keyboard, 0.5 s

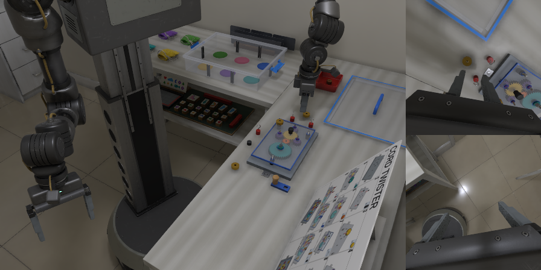R -362 694 503, 4 97 -26, -80 -13 -58, 110. L 331 725 1013, 0 100 0, -26 0 -97, 37. Base. Camera 789, -3 64 77, 100 4 0

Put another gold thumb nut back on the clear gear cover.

L> d18 f19 w12 q22
